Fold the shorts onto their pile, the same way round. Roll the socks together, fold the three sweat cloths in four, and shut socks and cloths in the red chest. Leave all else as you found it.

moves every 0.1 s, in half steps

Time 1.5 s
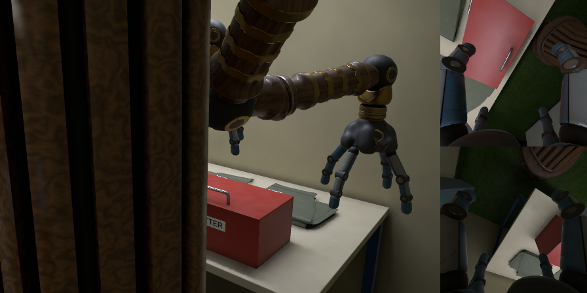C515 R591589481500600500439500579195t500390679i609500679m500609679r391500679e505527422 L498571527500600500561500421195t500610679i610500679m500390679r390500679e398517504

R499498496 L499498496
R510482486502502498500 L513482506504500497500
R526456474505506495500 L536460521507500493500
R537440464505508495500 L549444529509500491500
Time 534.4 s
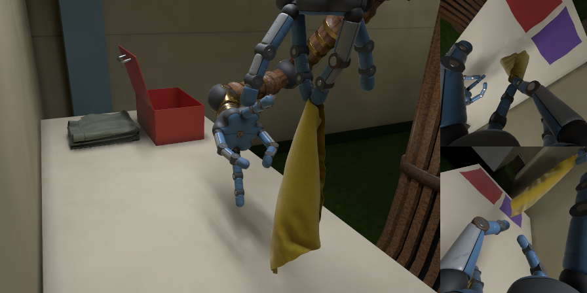C522 R523584441527526407405492470030t500475679i646500657m500525679r357500660e566563591 L538530391500600499548500412000t500511682i615500677m497494681r384500677e619457324

hold
hold
hold
hold
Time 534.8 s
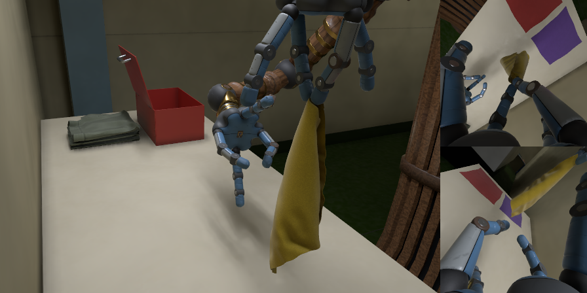C522 R523584441527526407405492470030t500475679i646500657m500525679r357500660e566563591 L538530391500600499548500412000t500510682i615500677m497494681r384500677e619457324

L503498500500478500500e498496501
L503498500500456500500e500488503
L503498500500450500500
L503498500500450500500e501484504
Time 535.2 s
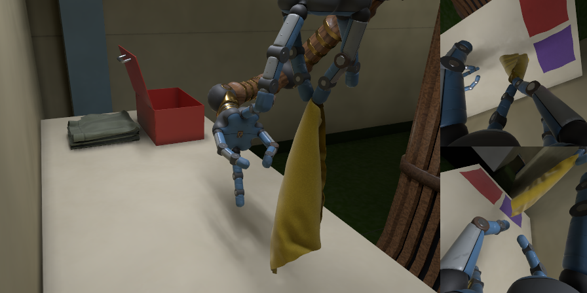C522 R523584441527526407405492470030t500475679i646500657m500525679r357500660e566563591 L538530391500600499572499431000t500510682i615500677m496494681r384500677e619455324

L503498500501450502500
L503498500501450502500
R503498500 L503498500500450500500e498486504
L502500499500450500500
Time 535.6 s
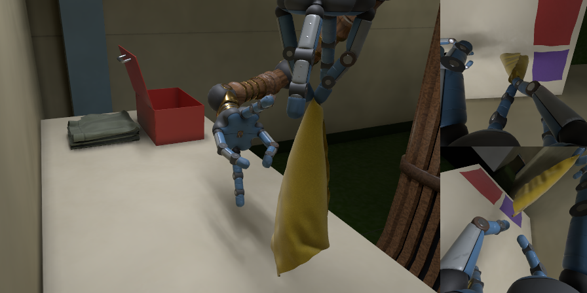C522 R523583441527526407405492470030t500475679i646500657m500525679r357500660e566563591 L538530391500600499593500464000t500510682i615500677m496493681r384500677e619451325

L503500500500450500500
L503498500500450500500e499486506
L503496500500450500500
L503498500501450502500
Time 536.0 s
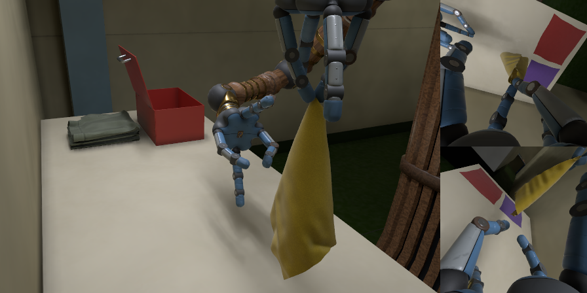C522 R523584441527526407405492470030t500475679i646500657m500525679r357500660e566563591 L538530391500600499600500503000t500510682i615500677m495493681r384500677e620448326

L503500500501450502500e496518495
L504498499500450500500
L504498499502450499500
L503498500500450500500
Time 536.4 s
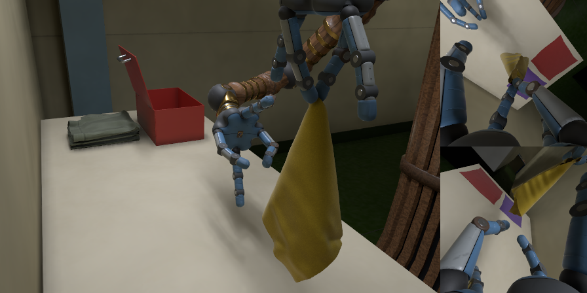C522 R523584441527526407405492470030t500475679i646500657m500525679r357500660e566563591 L538530390500600500591500541000t500510682i615500677m495493681r384500677e620448326

L503500500500450500500
L503498500500452500500
L503498500500452500500e495518497
L503498500500450500500e492528493
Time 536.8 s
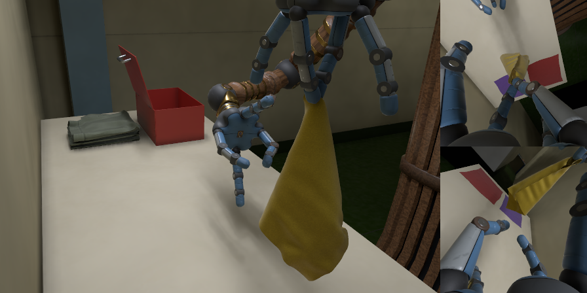C522 R523584441527526407405492470030t500475679i646500657m500525679r357500660e566563591 L539530391500600500569500572000t500510682i615500677m494493681r384500677e620448326

L502500499500450500500
L503498500500450500500
L504498502500450500500
L504498502500454500500
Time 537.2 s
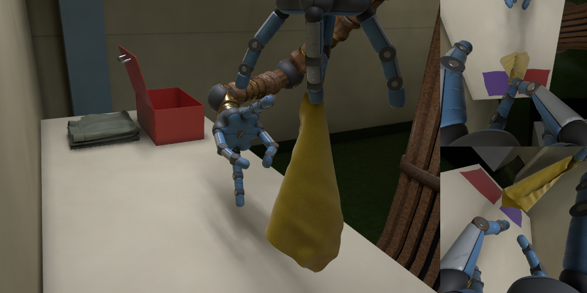C522 R523584441527526407405492470030t500475679i646500657m500525679r357500660e566563591 L538530391501600500537500593000t500510682i615500677m494493681r384500677e620448326

L503498500500472500500
hold
hold
hold
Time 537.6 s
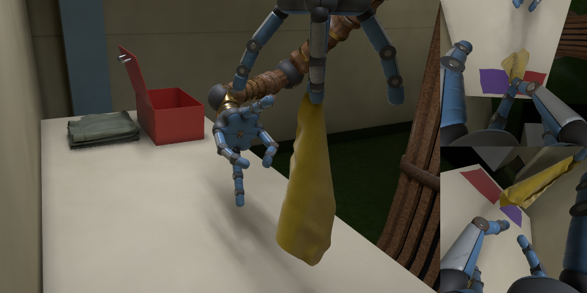C522 R523584441527526407405492470030t500475679i646500657m500525679r357500660e566563591 L538530391501600500529500596000t500510682i615500677m494494681r384500677e620447326

hold
hold
hold
hold
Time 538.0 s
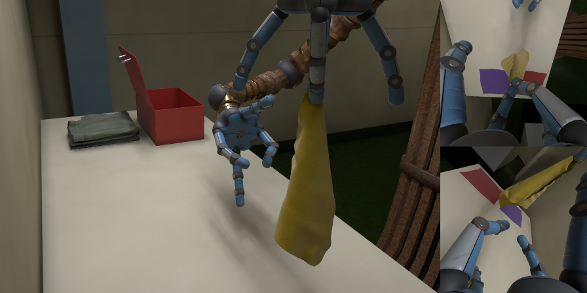C522 R523584441527526407405492470030t500475679i646500657m500525679r357500660e566563591 L538530391501600500529500596000t500510682i615500677m494494681r384500677e620447326

hold
hold
hold
hold
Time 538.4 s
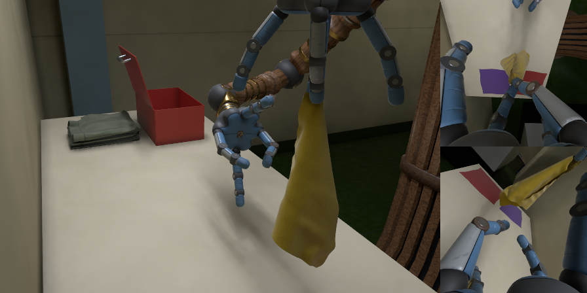C522 R523584441527526407405492470030t500475679i646500657m500525679r357500660e566563591 L538530391501600500529500596000t500510682i615500677m494494681r384500677e620447326

hold
hold
hold
hold
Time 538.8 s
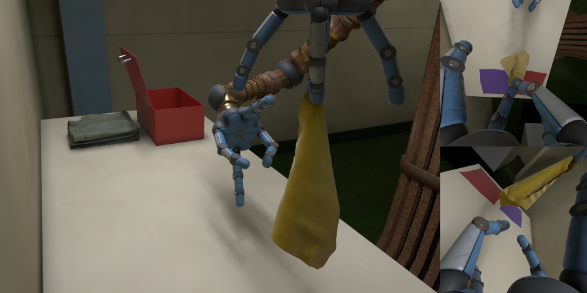C522 R523584441527526407405492470030t500475679i646500657m500525679r357500660e566563591 L538530391501600500529500596000t500510682i615500677m494494681r384500677e620447326

hold
hold
hold
hold
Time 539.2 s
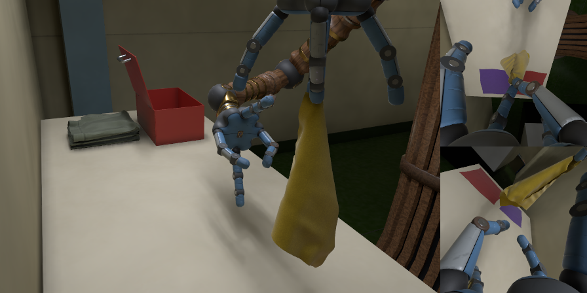C522 R523584441527526407405492470030t500475679i646500657m500525679r357500660e566563591 L538530391501600500529500596000t500510682i615500677m494494681r384500677e620447326

hold
hold
hold
hold
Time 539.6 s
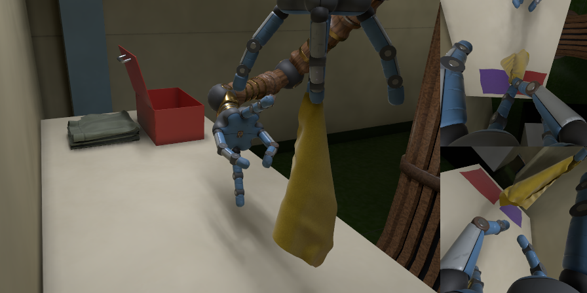C522 R523584441527526407405492470030t500475679i646500657m500525679r357500660e566563591 L538530391501600500529500596000t500510682i615500677m494494681r384500677e620447326

hold
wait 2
R512500486492512499500t500498500m500502500
R520502474483524495500t500497500m500504500e564544490
R525502467481528495500t500497500 Le498494504
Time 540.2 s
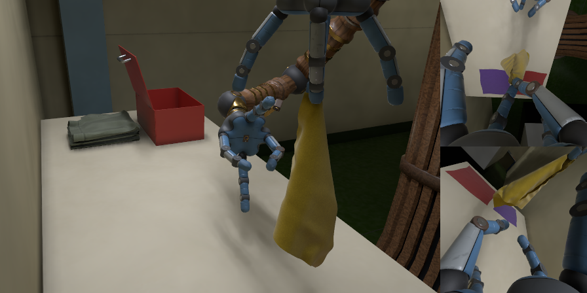C522 R525584437516518403402492482034t500473679i646500657m500527679r357500660e573568590 L538530391501600500529500596000t500510682i615500677m494494681r384500677e620447326

R525500467482528497500
R522500467483528495500e563534483
R522502467482526494500e550524489
R522504467481526495500e547524485
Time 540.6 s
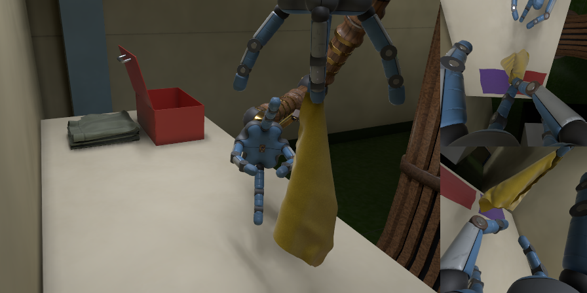C522 R529584429497504400400495503037t500471679i646500657m500529679r357500660e588576587 L539530390501600500529500596000t500510682i615500677m494494681r384500677e620446327

R522502467481528495500e555530476
R523500468482528497500e565534466
R522500470483526495500e560532463
R518500471490516497500e526518472
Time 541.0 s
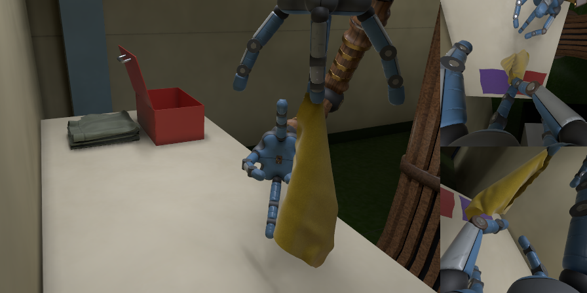C522 R533584422477492403403500523037t500471679i646500657m500529679r357500660e601582581 L539530391501600500529500596000t500510682i615500677m494494681r384500677e620446327

R514500473e492506483
R510500477e478502489
R509498480e477502490
R513496477e477502490
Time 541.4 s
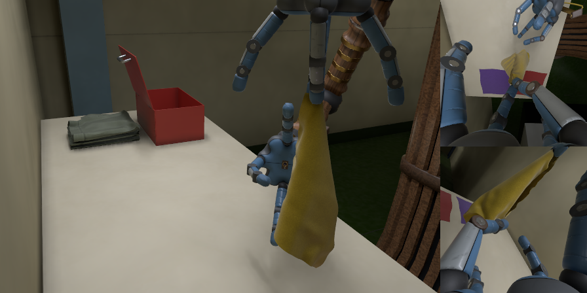C522 R535584417476492403403500524037t500471679i646500657m500529679r357500660e599583578 L538530390501600500529500596000t500509682i615500677m494494681r384500677e620446327

R514496476500500500500e479502486 L504498502
R513498477e483502485
R513498477
R510496477
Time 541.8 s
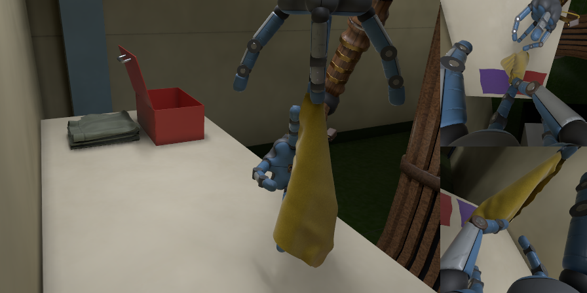C522 R537583411476491403403500524037t500471679i646500657m500529679r357500660e596584575 L539530390501600500529500596000t500509682i615500677m493494681r384500677e620446327

R510496477
R511498478
R511498478
R507498479
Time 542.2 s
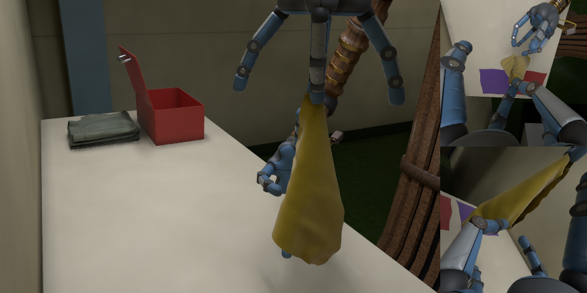C522 R539583406476491403403500524037t500471679i646500657m500529679r357500660e594585572 L539530390501600500529500596000t500509682i615500677m493494681r384500677e620446327

R499498480
R495496481
R495496481
R495496481
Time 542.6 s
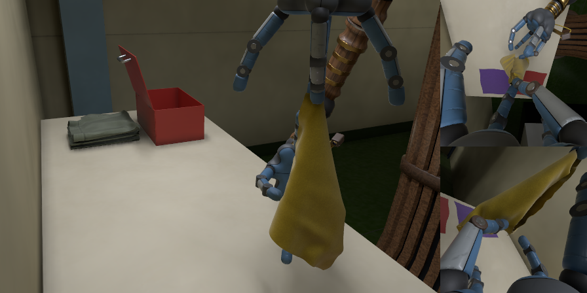C522 R538582401476492403403500524037t500471679i646500657m500529679r357500660e590586568 L538530390501600500529500596000t500509682i615500677m493494681r384500677e620446327

R495496481
R496496483
R498498484
R500498490
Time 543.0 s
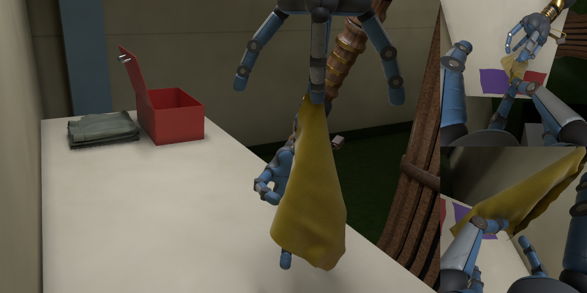C522 R536582397476492403403500524037t500471679i646500657m500529679r357500660e587586564 L539530390501600500529500596000t500509682i615500677m493494681r384500677e620446327

R500498497
hold
hold
hold
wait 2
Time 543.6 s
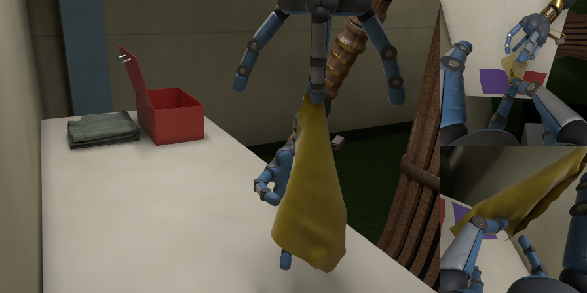C522 R536582396476492403403500524037t500471679i646500657m500529679r357500660e586586564 L539530390501600500529500596000t500509682i615500677m493494681r384500677e620446327

R501500504
hold
hold
R501498502
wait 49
R503498500t500506500m500495500r497500497
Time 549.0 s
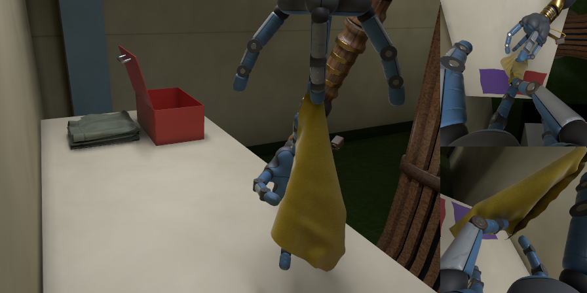C522 R536582397476492403403500524037t500471679i646500657m500529679r357500660e586586564 L539530390501600500529500596000t500509682i615500677m493494681r384500677e620446327

R504498499
R506498498t500506500m500495500
R506498498t500506500m500494500
Rt500506500m500494500
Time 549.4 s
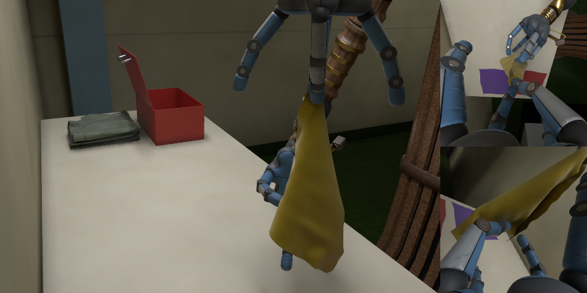C522 R537582396476492403403500524025t500479679i646500657m500523679r358500661e586586563 L539530390501600500529500596000t500509682i615500677m493494681r384500677e620446327

Rt500506500m500494500
Rt500506500m500494500
Rt500506500m500494500
Rt500506499m500494499
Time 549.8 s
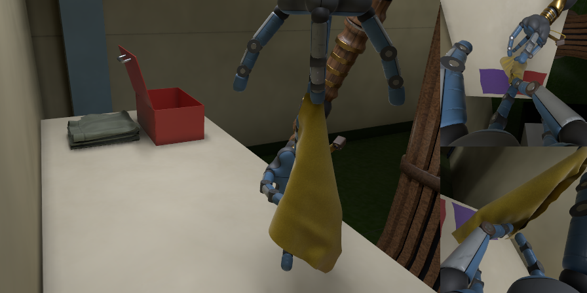C522 R537582396476492403403500524011t500486679i646500657m500516680r358500661e586586563 L539530390501600500529500596000t500509682i615500677m493494681r384500677e620446327

Rt500506499m500493499
Rt500506500m500494500
Rm500495500
Rt500505500m500494500
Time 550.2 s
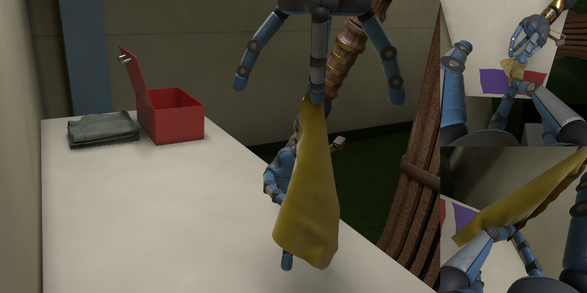C522 R537582396476492403403500524000t500492680i646500657m500511680r358500661e586586563 L539530390501600500529500596000t500509682i615500677m493494681r384500677e620446327

Rt500507500m500491500
hold
Rt500509496i499500501m500487494r497500497
Rt500519489i496500503m500473485r500500499
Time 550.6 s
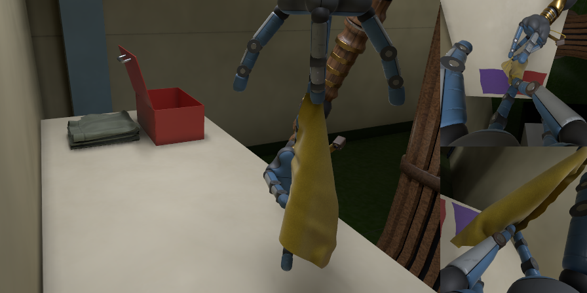C522 R537582396476492403403500524000t500492683i646500657m500510684r358500661e586586563 L539530390501600500529500596000t500509682i615500677m493494681r384500677e620446327

Rt500528484i492500507m500462476r503500503
Rt500529482i492500507m500459473r506500505
Ri492500506r506500505
R501498502t500529482i492500506r507500505
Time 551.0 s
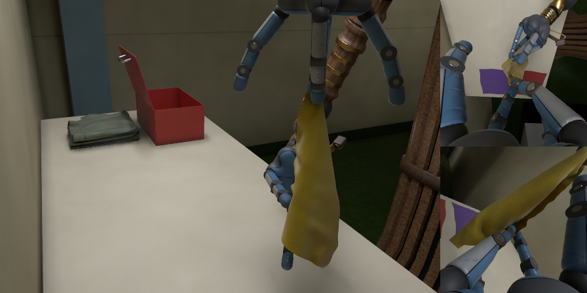C522 R537582396477491403403500524000t500494682i638500665m500510684r364500666e587586563 L539530391501600500529500596000t500509682i615500677m493494681r384500677e620446327

R503502500i492500505r506500504
Ri492500505r504500503
Ri492500505r505500503
Ri492500505
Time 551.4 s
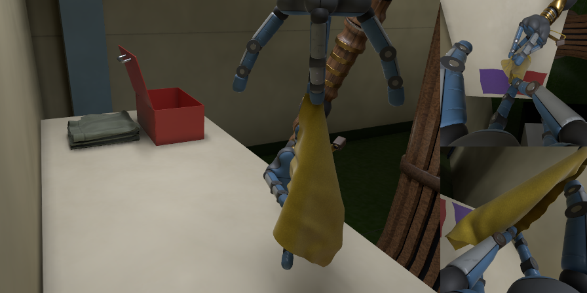C522 R537582396476492403403500524000t500496681i628500671m501511684r370500671e586586563 L538530390501600500529500596000t500509682i615500677m493494681r384500677e620446327

Ri492500504r502500501
Rr503500501
Ri496500502r503500502
Ri495500502r504500502
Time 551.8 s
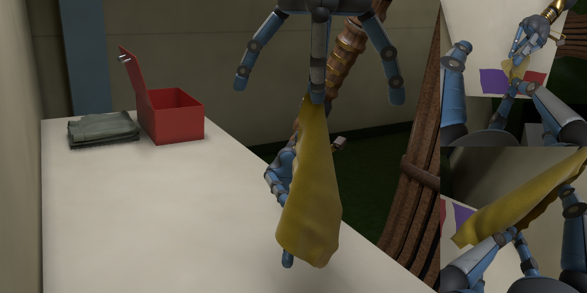C522 R537582396476492403403500524000t500496681i620500675m501511684r375500673e586586563 L539530390501600500529500596000t500509682i615500677m493494681r384500677e620446327

Rr505500502
Rr502500501
Rr503500501
Rr504500502
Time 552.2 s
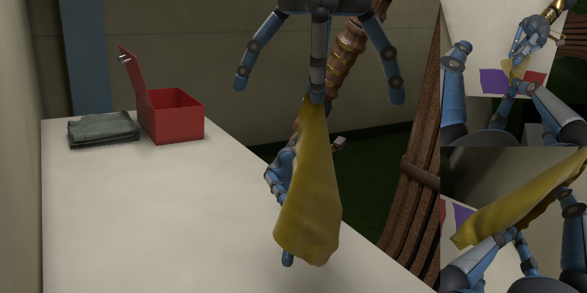C522 R537582396476492403403500524000t500496681i616500677m501511684r379500675e586586563 L539530390501600500529500596000t500509682i615500677m493494681r384500677e620446327

Rr503500501
Rr503500501
Rr503500501
hold
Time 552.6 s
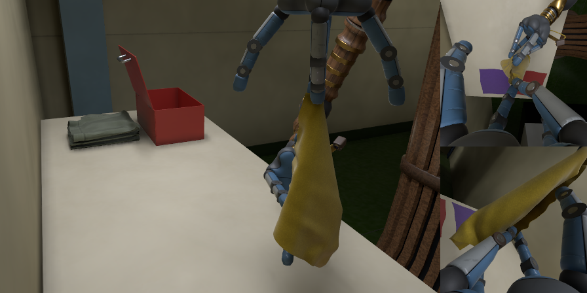C522 R537582396476492403403500524000t500496681i616500677m501511684r384500677e586586563 L539530390501600500529500596000t500509682i615500677m493494681r384500677e620446327

hold
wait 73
R502498509502498499500 L501500504498512501500
R501496514506496498500 L498502507498526501500
R502496516507496499500 L496504508500532500500
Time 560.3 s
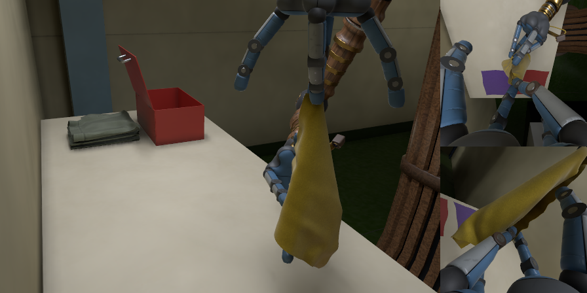C522 R537582397477494403403500523000t500496681i616500677m501511684r384500677e581583566 L538530391500600500538500592000t500509682i615500677m493494681r384500677e619447327

R501496514507496499500 L497504505500532500500
R500496516507496499500 L499504506500532500500
R502494516504494499500 L501504507500530500500
R504496515504494499500 L499504506500530500500
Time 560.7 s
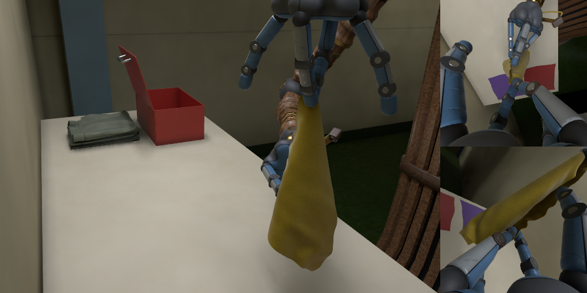C522 R537582400481499402402500519000t500496681i616500677m501511684r384500677e568576572 L537531392500600500560500580000t500509682i615500677m493494681r384500677e617451326

R504494515507496499500 L499504506500532500500e491510502
R503494513507496499500 L498504507500532500500
R501496514507494499500 L498504507500530500500
R501496514507494499500 L499504506500530500500
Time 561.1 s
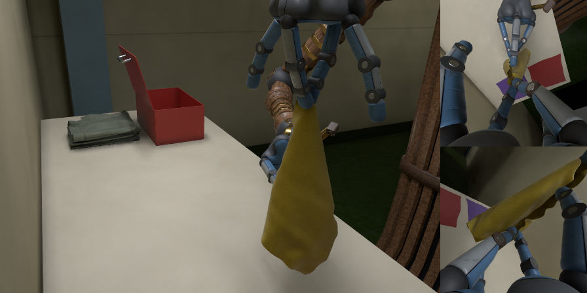C522 R537581403484504401401500516000t500496681i616500677m501511684r384500677e557567576 L536533393501600500577500563000t500509682i615500677m493494681r384500677e616454326

R501496514507496499500 L499504506498530501500
R500498516507496499500 L498504507498530501500
R497500518507494502500 L498504507500530500500e488514502
R494500518507494502500 L498504507500528500500
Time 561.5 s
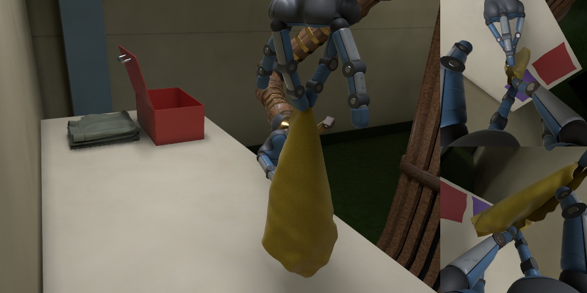C522 R537581406488510401401499512000t500497681i616500677m501511684r384500677e548557579 L535534394500600500590500543000t500508681i615500677m492494681r384500677e614456326

R494500518507494502500 L497506505500528500500
R494500518507494502500 L498506507500528500500e490512503
R494500518508494501500 L498506507500528500500t500476484
R495500517510494503500 L498504507500528500500
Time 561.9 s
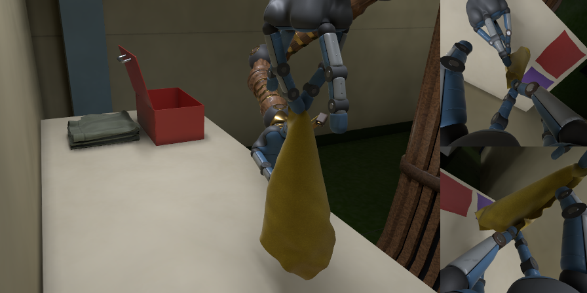C522 R535582410492515401400498507000t500496681i616500677m500511684r384500677e541548581 L534536395500600500597500523000t500505680i615500677m490495681r384500677e612459327

R491500517508494504500 L498504507500530500500
R494500518507494502500 L497506505501530502500e490512503
R494500518508494501500 L498506507501528502500
R497500518510494503500 L498504507498528501500
